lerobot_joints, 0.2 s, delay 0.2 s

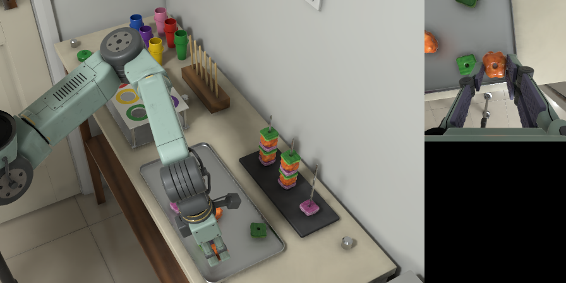R joints -32 107 86 123 87 85 -94, 622 -209 66, 24 0 -97, 3 -100 0, 34. Torso joints 605. Base. Camera 421 -857 1049, 21 68 -70, 95 -30 -1
{"j1.pos": -31.7, "j2.pos": 107.2, "j3.pos": 86.0, "j4.pos": 123.0, "j5.pos": 87.1, "j6.pos": 84.6, "j7.pos": -94.5, "grip.pos": 28, "t1.pos": 605.1, "forward.pos": 0.0, "left.pos": 0.0, "turn_left.pos": 0.0}

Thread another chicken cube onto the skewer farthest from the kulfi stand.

{"j1.pos": -31.9, "j2.pos": 109.8, "j3.pos": 82.7, "j4.pos": 108.4, "j5.pos": 82.7, "j6.pos": 89.0, "j7.pos": -83.5, "grip.pos": 26, "t1.pos": 605.5, "forward.pos": 0.0, "left.pos": 0.1, "turn_left.pos": 0.0}
